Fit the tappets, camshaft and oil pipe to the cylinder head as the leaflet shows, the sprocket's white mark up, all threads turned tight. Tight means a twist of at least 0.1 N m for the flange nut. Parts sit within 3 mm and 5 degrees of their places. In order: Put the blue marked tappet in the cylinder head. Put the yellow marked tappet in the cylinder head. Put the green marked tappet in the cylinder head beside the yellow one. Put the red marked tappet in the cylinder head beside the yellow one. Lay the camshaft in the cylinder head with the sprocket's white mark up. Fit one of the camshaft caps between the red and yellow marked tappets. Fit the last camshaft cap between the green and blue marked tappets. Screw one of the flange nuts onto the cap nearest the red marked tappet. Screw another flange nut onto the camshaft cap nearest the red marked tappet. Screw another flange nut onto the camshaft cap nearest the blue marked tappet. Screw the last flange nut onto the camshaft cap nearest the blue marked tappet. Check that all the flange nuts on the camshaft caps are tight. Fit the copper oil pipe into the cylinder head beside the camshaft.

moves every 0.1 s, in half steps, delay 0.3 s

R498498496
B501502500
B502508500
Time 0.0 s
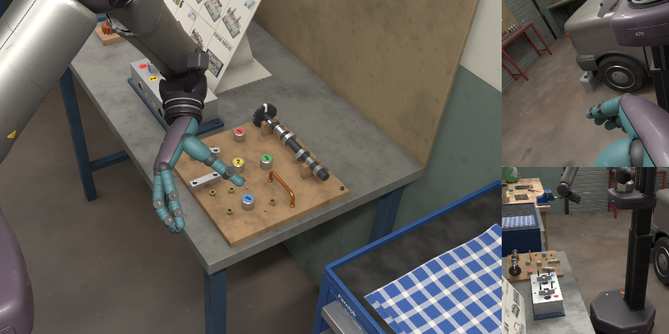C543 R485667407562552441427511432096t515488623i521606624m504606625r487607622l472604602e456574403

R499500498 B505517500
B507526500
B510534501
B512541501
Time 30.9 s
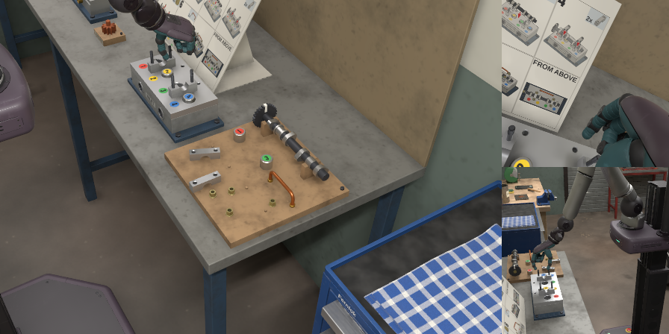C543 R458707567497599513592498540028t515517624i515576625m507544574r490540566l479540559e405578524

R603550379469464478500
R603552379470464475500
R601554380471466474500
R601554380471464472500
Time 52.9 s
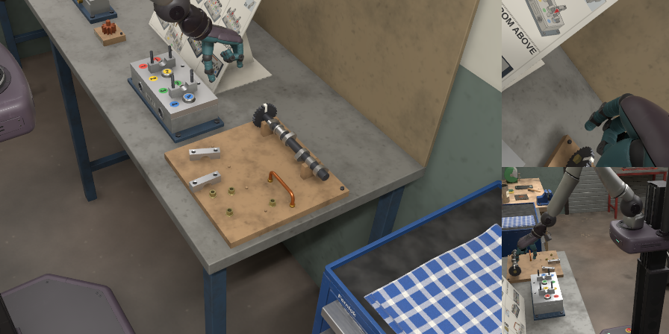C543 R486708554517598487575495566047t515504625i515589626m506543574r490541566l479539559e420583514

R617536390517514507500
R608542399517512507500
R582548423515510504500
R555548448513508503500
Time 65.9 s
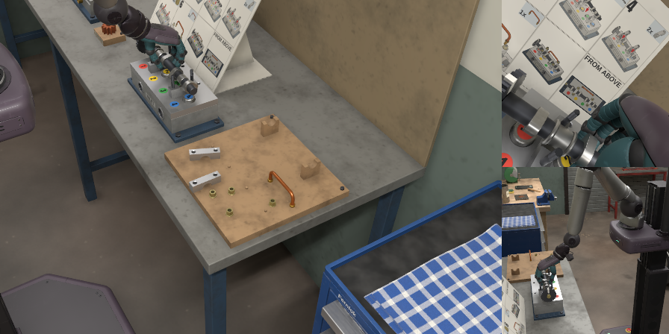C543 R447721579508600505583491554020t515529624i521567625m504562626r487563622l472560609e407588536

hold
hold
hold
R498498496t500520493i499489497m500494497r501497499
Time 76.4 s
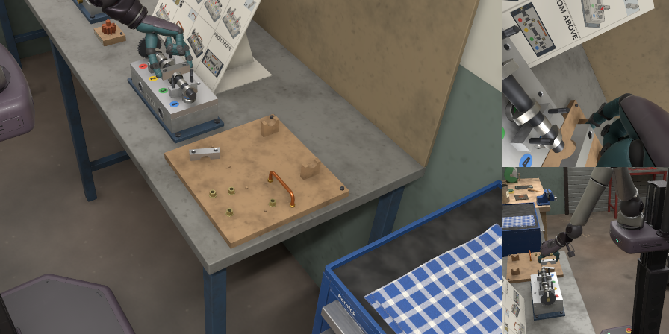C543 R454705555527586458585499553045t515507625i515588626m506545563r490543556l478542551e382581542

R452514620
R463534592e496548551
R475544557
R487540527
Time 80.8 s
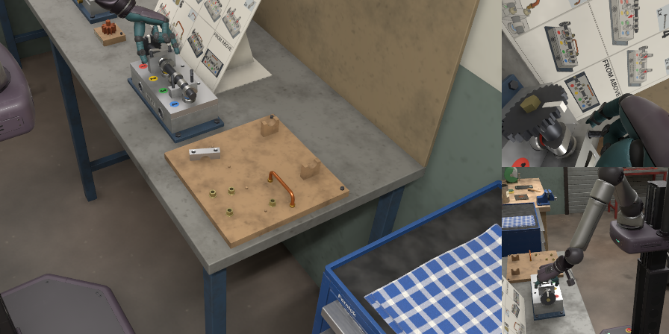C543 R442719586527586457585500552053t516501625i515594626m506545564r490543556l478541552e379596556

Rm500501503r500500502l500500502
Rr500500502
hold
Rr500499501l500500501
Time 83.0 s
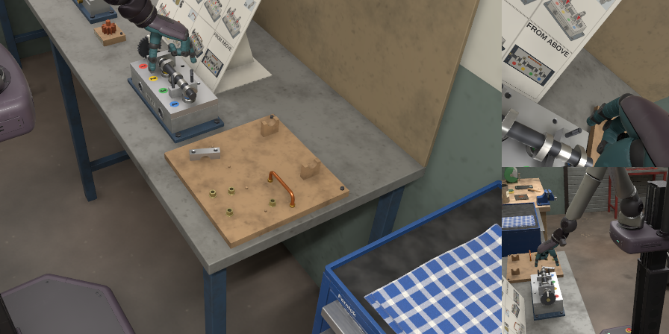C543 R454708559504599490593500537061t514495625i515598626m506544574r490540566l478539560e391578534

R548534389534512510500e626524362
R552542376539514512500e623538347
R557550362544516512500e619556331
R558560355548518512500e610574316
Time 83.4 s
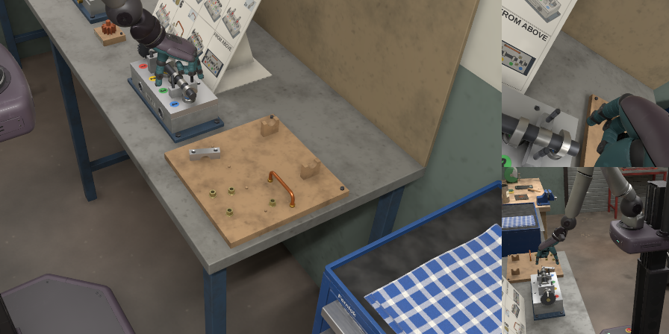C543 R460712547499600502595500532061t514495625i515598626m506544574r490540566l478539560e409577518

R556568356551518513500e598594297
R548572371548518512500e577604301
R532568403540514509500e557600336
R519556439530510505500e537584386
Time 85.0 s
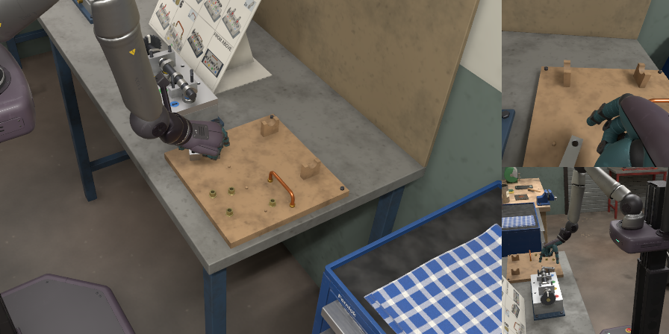C543 R475730512493588548599500515061t514495625i515598626m506544574r490540566l478539560e440602465

hold
hold
hold
hold
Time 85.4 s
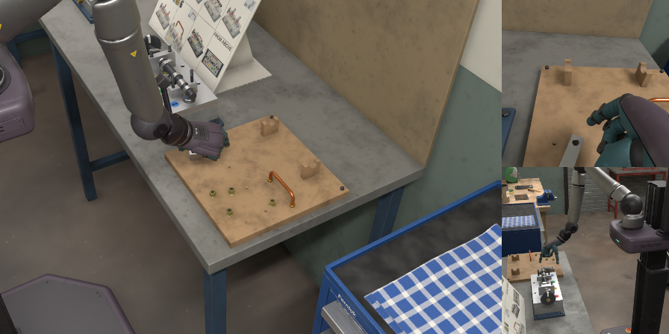C543 R475732512492587548599500516061t514495625i515598626m506544574r490540566l478539560e440603465

R496500502
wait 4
R496510506
R496520513
R496530515
R496534515t500505500i500496500
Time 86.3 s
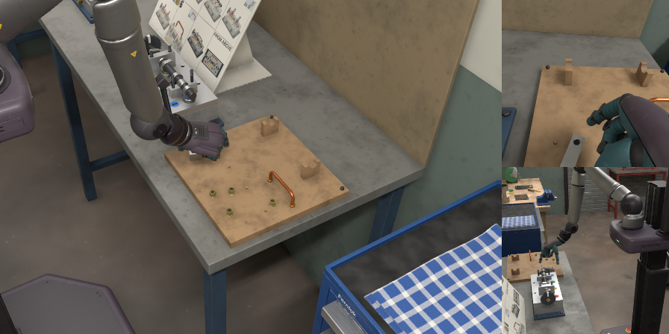C543 R475732512492587548599500516061t514495625i515598626m506544574r490540566l478539560e440603465

R496532511t500511500i500490500
R497530508i500490499
Rt500509499i500491499
R496512502t500499500i500502500
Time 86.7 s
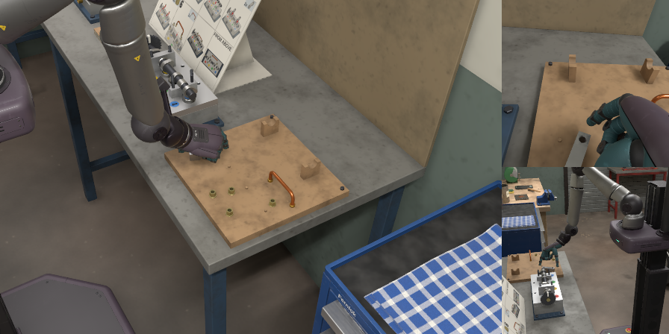C543 R475736514492587548599500516059t515496625i515596626m506544574r490540566l478539560e443606467

Rt500507501i500495501m500500498r500501498l501500498
Rt500515501i501486501m500500497r500500497
Rt501517500i501482500m500500497r500500497l501500497
Rt501519499i502480499m500500497r500500497
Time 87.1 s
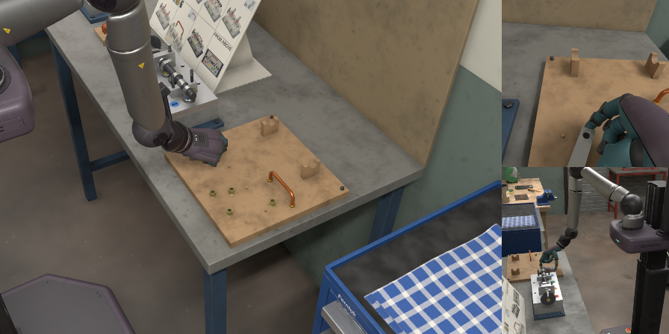C543 R475739515492587548599500516047t515504624i515589625m506544574r490540566l478539560e445610468

Ri501481499m500500497r500500497l501500498
R498496501m500500497r500500497l500500498
R498482501m500500497r500500497l500500498
R498468501
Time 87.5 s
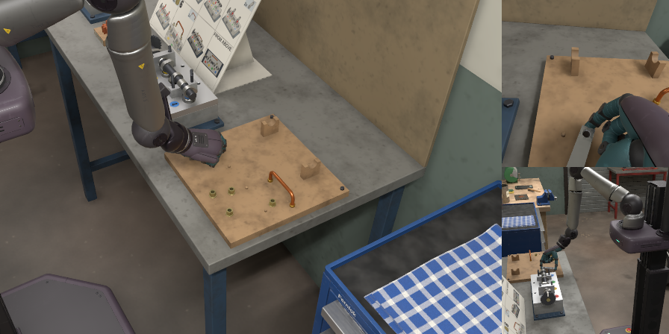C543 R475740515492587548599500516045t515506625i516588626m507544570r490540562l479539556e445610468

R500456500m500500497r500501498l500501498
R497456499
R499466498
Rm500501498r499501498l500501498
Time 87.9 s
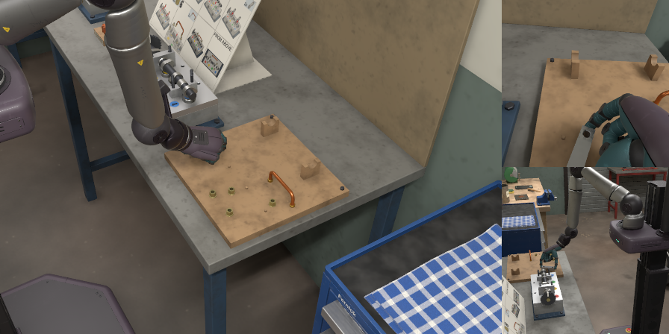C543 R475737516492587548599500516045t515506625i515587626m507544566r490540559l479540554e444608468

R497490499
hold
Rr500502499
hold
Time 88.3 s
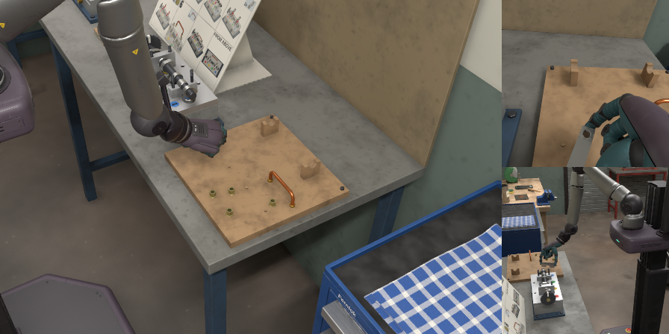C543 R475732515492588548599500516045t515506625i515587626m507545563r490541557l478541552e441603467

R498496501
R496482506500496500500
R492464520500492500500
R483444546500484500500
R473432576499478498500
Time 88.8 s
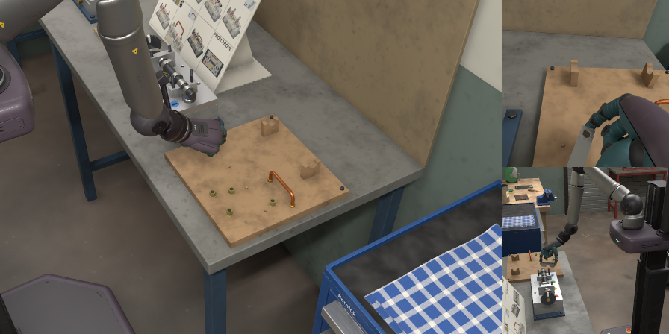C543 R475732515492587548599500516045t515506625i515587626m507545563r490543556l478541551e441603467

R465426605499472498500
R457426624499470498500
R453428635500468500500
R450434637498468501500
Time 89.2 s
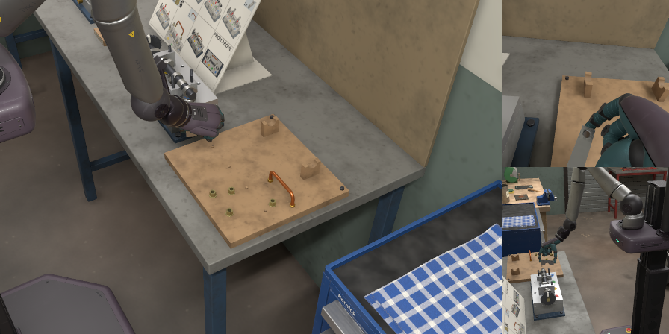C543 R472724523489588547597500524045t515506625i515587626m507545563r490543556l478541551e438597469

R452440633498468501500
R456450622500470500500
R465466600500476500500
R474482573499480498500
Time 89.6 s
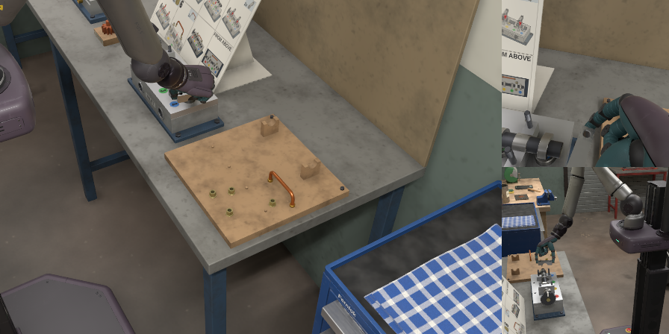C543 R466715540482588544593500537045t515506625i515587626m507545563r490543556l478541551e433589478

R483494542t500519499
R490498521
hold
hold
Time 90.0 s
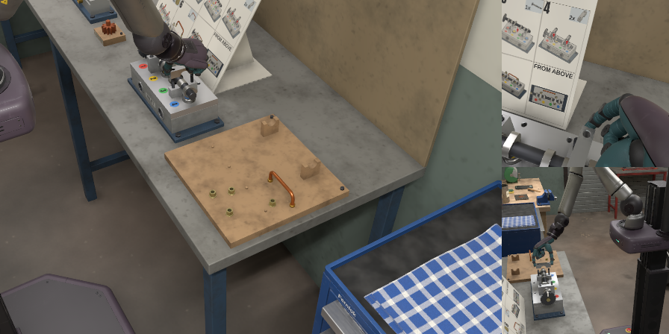C543 R460709557476588541587500550045t515506625i515587626m507545563r490543556l478541551e431586484

hold
hold
R499506498503500501500
R499514498
R498520496
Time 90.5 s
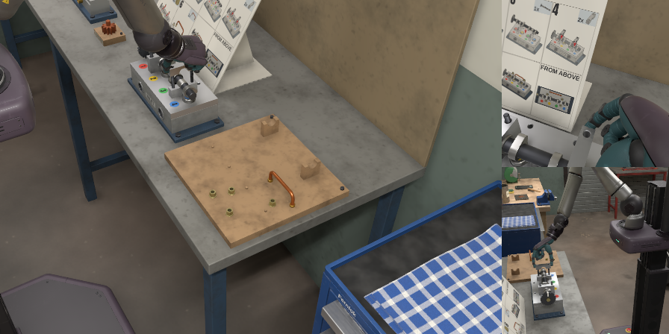C543 R459709560475588540585500553045t515506625i515588626m507545563r490543556l478541551e431587485

R498522496501500502500
R499530498
R499538498
R499540498
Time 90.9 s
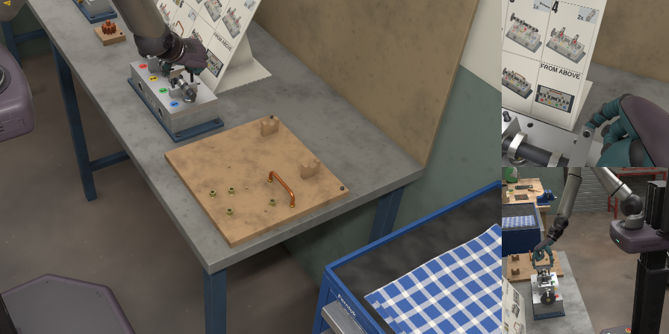C543 R459711559475588541585500553045t515506625i515588626m507545563r490543556l478541551e432588485

R497536499
R499524498
hold
hold
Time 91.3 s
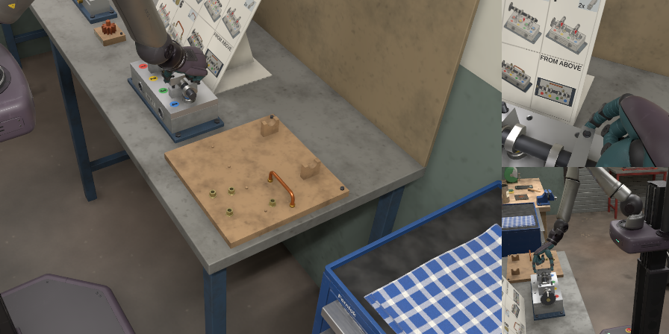C543 R459716559474588541585501553045t515506625i515588626m507545563r490543556l478541551e436592487

hold
hold
Rt500514499i501486499
Rt500505500i500495500
Rt500499500i500501500
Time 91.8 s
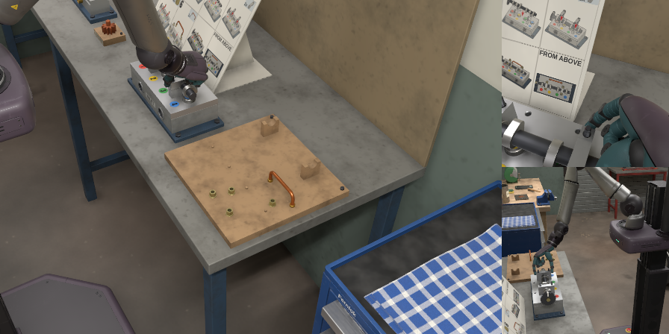C543 R459719559474588541585501553046t514506625i515588626m507545563r490543556l478541551e437594489

Rt500497500i500503500
Ri500503500
Rt500498500
Rt500498500i500503500m500499503r500498502l500499501
Rt500497500i500503500m500499506r500499504l500499503
Rt501497500m500500506r500497504l501498506
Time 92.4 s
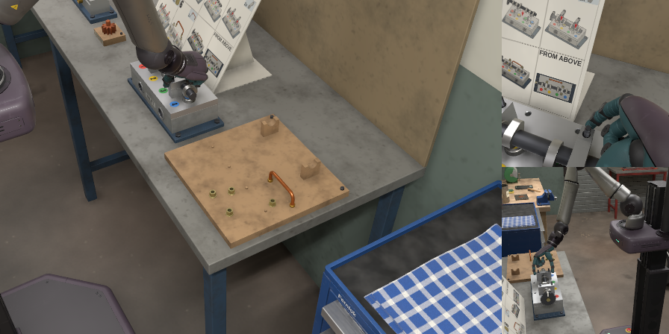C543 R459719559474588541585501553050t514503625i515591626m507545563r490543556l478541551e437594489

Ri500502500m500500506r500499506
Rm500500505r500499503
Rt500499500m500499504r500500502l500500502
Rr500500502l500500502
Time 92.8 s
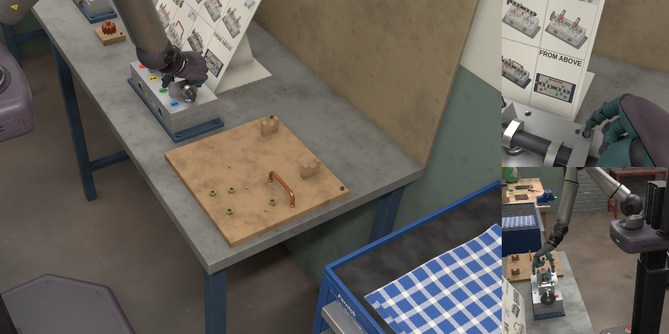C543 R459719559474588541585501553055t515499625i515594626m507544569r490540560l478539555e437594489

hold
Rm500500501r500500502l501500502
R497496499r500500502
R497484499
R499468498
R499446498
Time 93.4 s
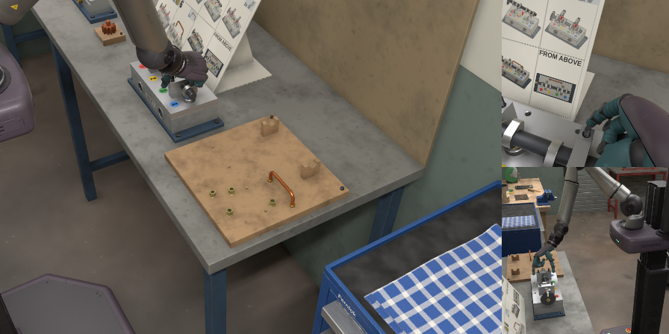C543 R459719559474588541585501553056t515498625i515595626m507543574r490540565l479539559e437594489

R499430498
R499432498
R497442499
R497464499
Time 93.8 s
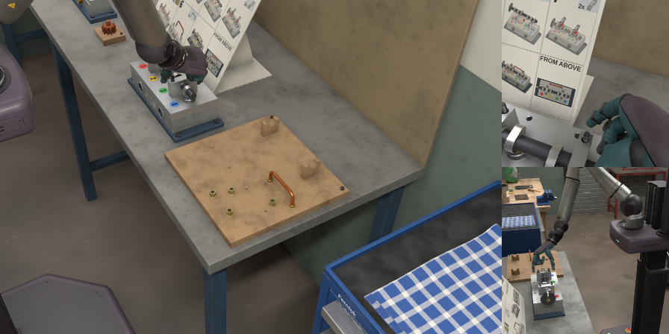C543 R459714559474588541585501553056t515498625i515595626m507543574r490540566l479539560e435592487

hold
R499492498
hold
hold
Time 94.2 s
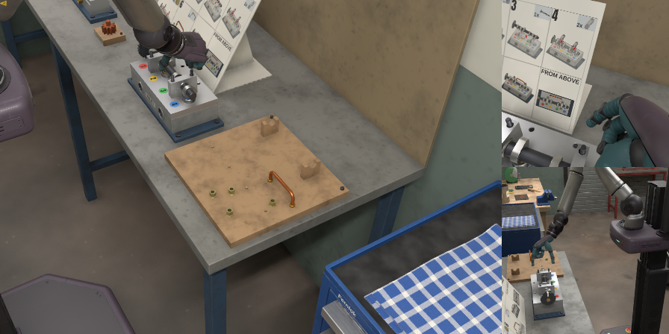C543 R459706559474588540585501553056t515498625i515595626m507543574r490540566l479539560e430586482

hold
hold
Rt500499500i501502500m499500504
Rt500496500i504505500m499505523
Rt500492499i507508499m498522541
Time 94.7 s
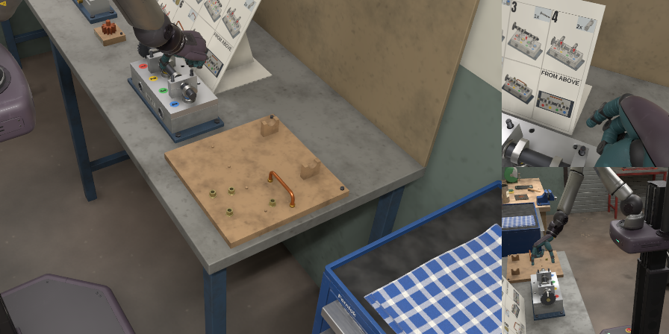C543 R459705559474588541585501553056t515498625i515595626m507543574r490540566l479539560e430586481

Rt500492499i507508499m498554543
Rt500494499i505505499m500550526
Rm503535506
Rm502517500
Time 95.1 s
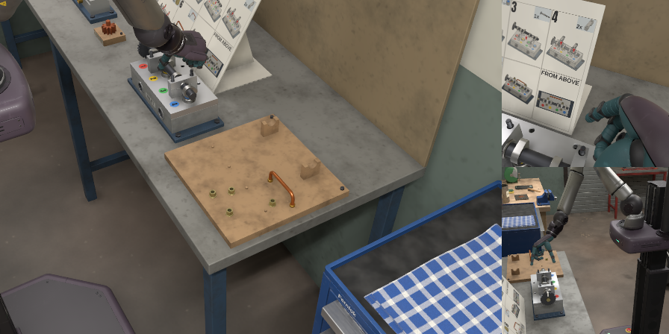C543 R459705559474588541585501553066t515494625i519601625m505549600r490540566l479539560e430586481

hold
R498498496500498500500t500505501i500494501m500492500
R501500484497490499500t500516501i500488501
R505504466494478496500t500515501i500487500m500489499
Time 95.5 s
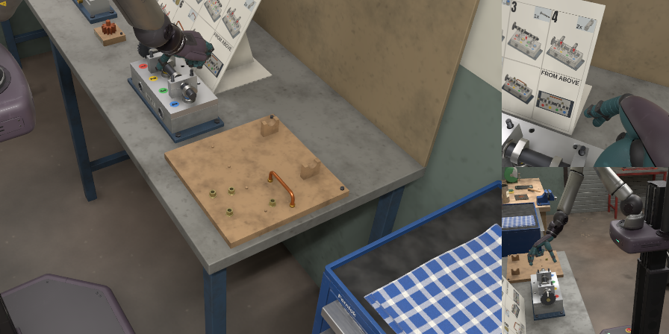C543 R459705559474588541585501553096t515488623i524606624m506602625r490540566l479539560e430586481

R510512453491470496500t500512500i500489500m500488500
R518514442491468491500t500512500i500488500m500488500
R527510437492470488500t500513500i500488500m500488500
R531506436494472487500t500512500i500488500m501488500
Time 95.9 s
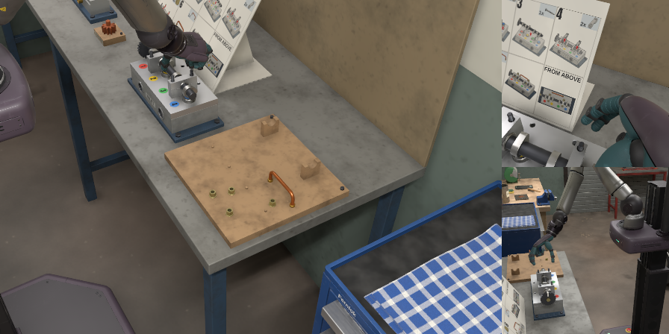C543 R459706557472589537581501558074t515503624i524592625m506593625r490540566l479539560e431588476

R529512428494466487500t500510500i500488500m501488500e480674351
R529526405490452485500t500509500i500488500m500488500e464680368
R532540381488440481500t500509500i500495500m500495500e454676389
R536548361488430479500t500503500i500495500m500495500e446656409
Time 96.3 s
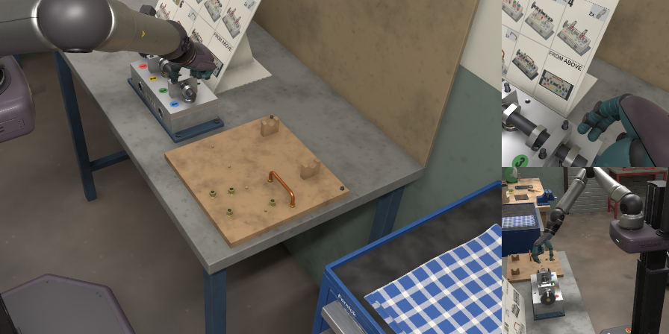C543 R463708547471592528571501570044t515517624i524577625m506576625r490540566l479539560e436612443

R537552354488424477500t500504500e447634435
R538556352489422474500t500503499i500497499m500497499l500500499e452608452
R537556350493422472500t500502500i500499500m500499500e455590464
R538558347495422471500e462572474
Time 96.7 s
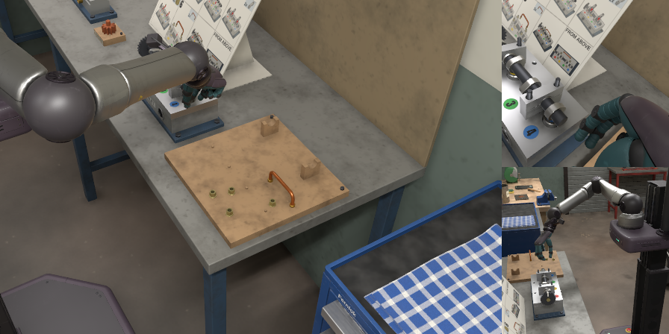C543 R469714529474596514548500588027t515526625i524567626m507567625r490540566l479539560e430638425

R537558350499422471500e469564482
R533560356500424473500e478556491
R531556373503432474500
R522550404504444480500
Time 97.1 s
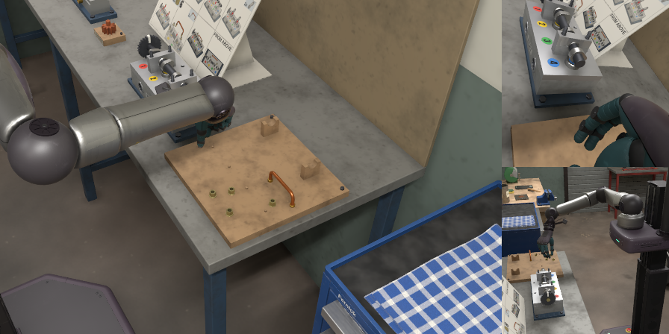C543 R476723506485599501509500600023t515528624i524566626m507566625r490540566l479539559e423654418

R514540435502460486500
R507526465500476491500
hold
hold
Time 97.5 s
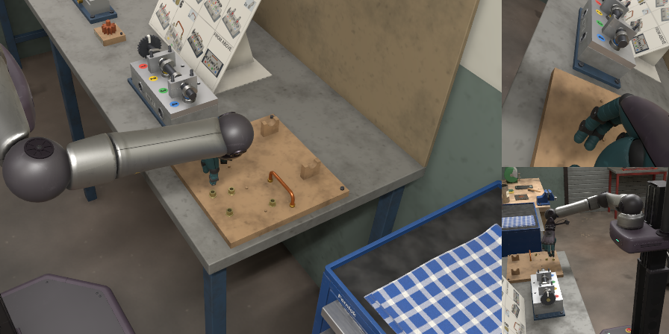C543 R480731488496600500478499597023t515528625i524566626m507565625r490540566l479539559e419662417

R497500499
hold
hold
R496504502500510500500
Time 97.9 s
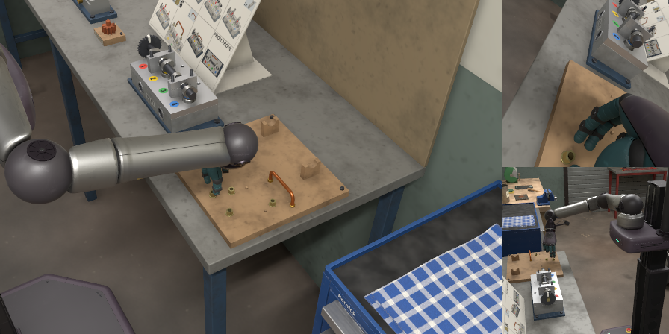C543 R482735484500600500467500595023t515528625i524566626m507565625r490540566l479539559e420663417

R496512502500520500500
R495520503500528500500
R495526503500530500500l500500501
R496526504500522500500e480522492
R495526503500514500500e487520496
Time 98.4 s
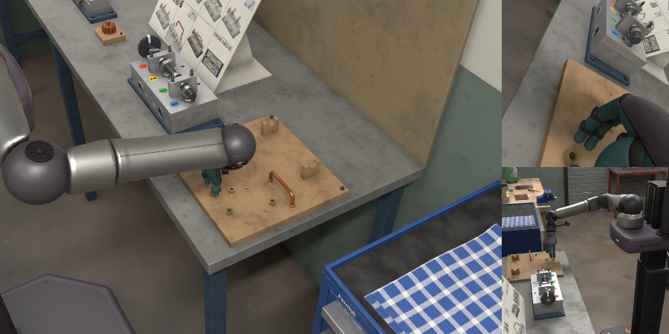C543 R482735484500600500471500596023t515528625i524566626m507566625r490540566l479539559e419663417

R497518504
R496510502
hold
Rt500506500i500494500m500495500
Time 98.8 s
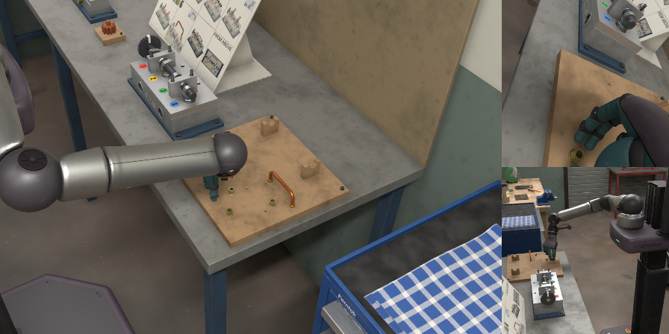C543 R481739484500600500484500599023t515528625i524566626m507565625r490540566l479539560e416666415

hold
Rt500506500i500494500m500495500
Rt500505500i500494500m500495500
Rt500505500i500494500m500495500
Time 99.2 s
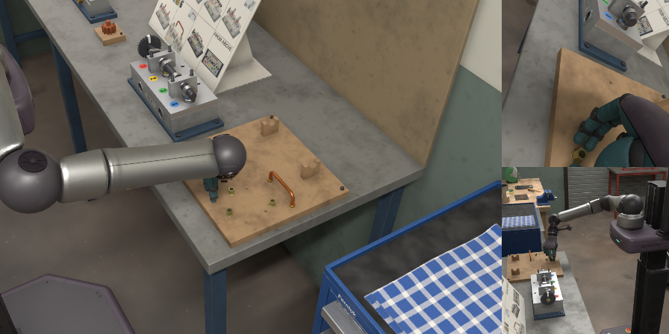C543 R481741484500600500485500599017t515531625i524563626m507563625r490540566l479539560e416667415

Rt500501500i500494500m500499500
Rt500503499i500497499m500498499
Rt501508497m499496498r500500499l500500499
Rt501513496i499497498m499494497r500500497l501500497
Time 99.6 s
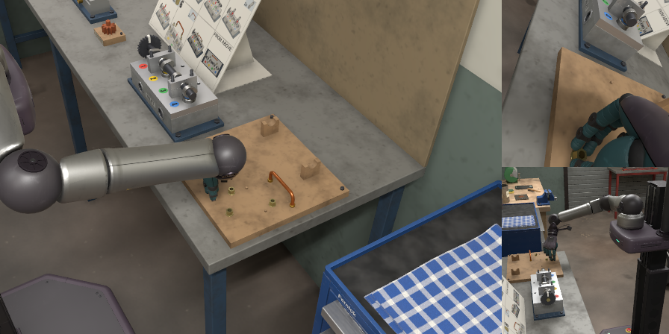C543 R481741484500600500485500599008t515535625i524556626m507559626r490540566l479539560e416667415

Ri498496498
R498496501t501510497i498495498r500500497l501501497
R498486501r500500497l501500497
R498476501r500500497l500500498
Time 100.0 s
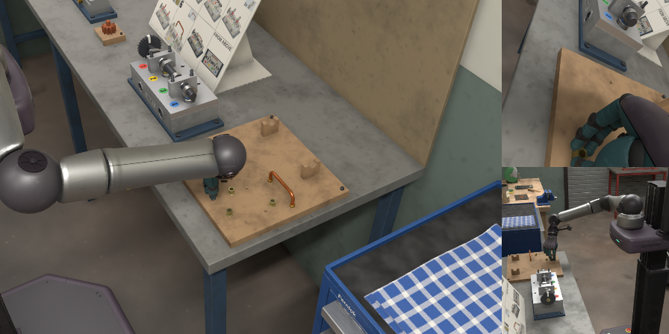C543 R481741484500600500485500599005t515536624i524555626m506558626r490540565l479539559e416667415

R498468501r500500497l500500498
R498468501
R496476502r500501497l500501498
hold
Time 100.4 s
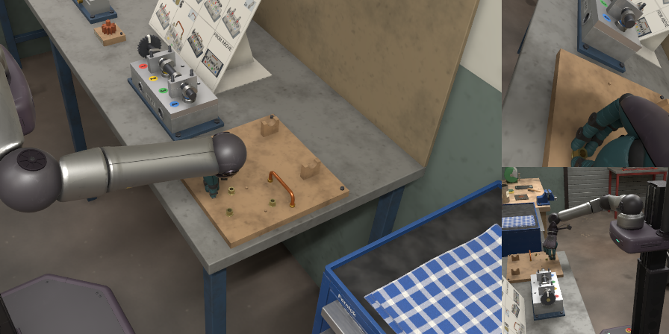C543 R481740484500600500485500599005t515537624i524555625m506558625r490540561l479539555e416666415

R498492501
Rt501509497i499494498r499501499l500501498
hold
hold
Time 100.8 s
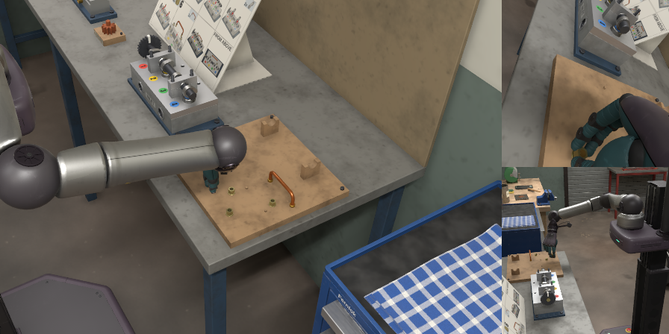C543 R481736484500600500485500599005t515537624i524555625m506558625r490541557l479540553e416663414

R494484510500490500500m500494498r500501499l500501500
R487466522500480500500
R475450553500462500500e532484520
R461440584500448500500
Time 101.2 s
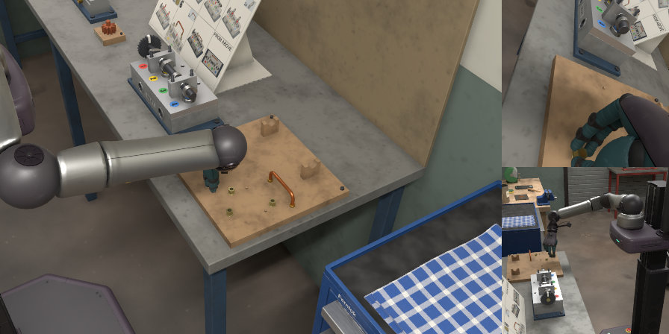C543 R481735484500600500484500599004t515537624i524555625m506558625r490542557l478541551e416663414

R449438613500436500500
R442438631500432500500e578474562
R436442641500428500500e584474574
R434446645500428500500e590480591
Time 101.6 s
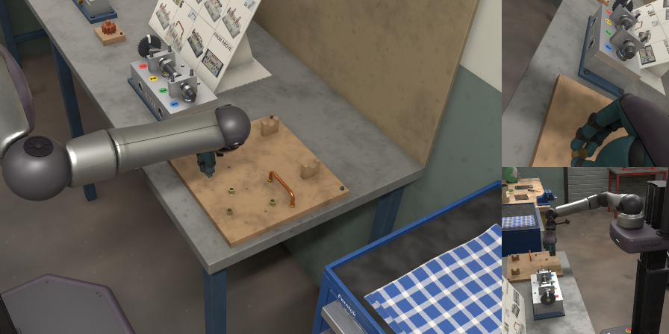C543 R478728492500600500466500594004t515537624i524555625m506558626r490542556l478542551e420661416

R431448648500428500500e588480601
R431450648500430500500e589480616
R431450648500430500500e586476629
R431450648500430500500e579480641
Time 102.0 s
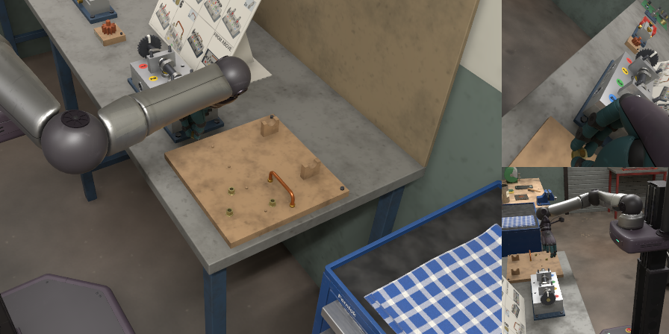C543 R469720513500600500434500575004t515537624i524555625m506558626r490542556l478542551e432657427

R431450648500430500500e573480656
R431450648501430502500e564476669
R431454648501428502500e552476675
R432454650503426501500e538476689
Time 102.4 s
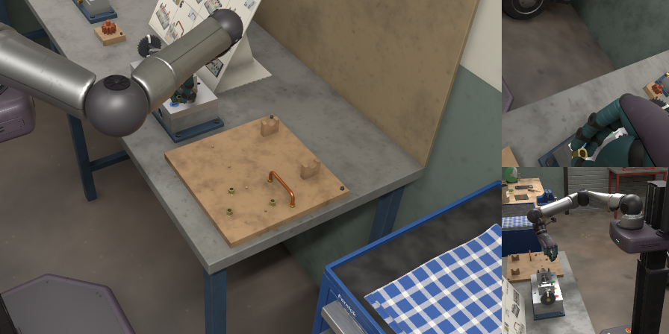C543 R460713533500600499413501549004t515537624i524555625m506558626r490542556l478542551e445653445

R430460651502422499500e521484700
R431472648502420499500
R435498635500416500500
R444522617500418500500
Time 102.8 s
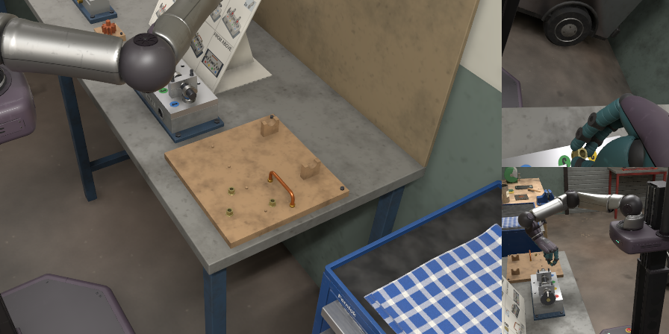C543 R449705559500600500400500509004t515537624i524555625m506558626r490542556l478542551e454650472

R460540580500434500500
R476544546500452500500
R488534517500472500500
R497520504
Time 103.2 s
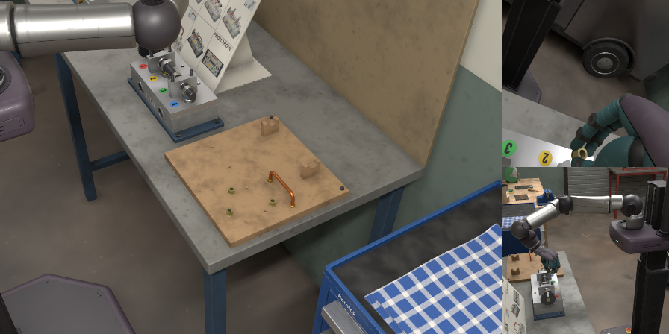C543 R440704577500600500404500471004t515537624i524555625m506558626r490542556l478542551e454648502

hold
R499502498
hold
hold
